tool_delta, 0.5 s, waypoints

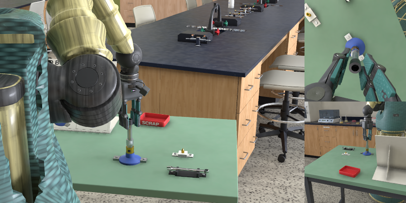R -77 565 1452, 0 100 0, -85 0 -53, 31. Camera 1575, 0 32 95, 100 0 0

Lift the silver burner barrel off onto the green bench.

R499500500500500569469
